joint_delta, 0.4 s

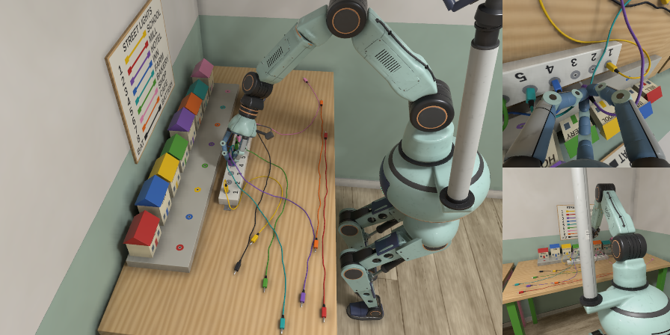R joints 5 31 102 58 36 -108, 548 74 851, 29 46 -84, 47 69 54, 2, tips 0 -4 143, 10 3 146, -12 3 146. Torso joints 211. Base. Camera 329 1078 1790, 11 -71 -69, -99 -13 -2

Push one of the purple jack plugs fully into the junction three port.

R502505521549484450498t500507496i483493490m517494490 B500500500
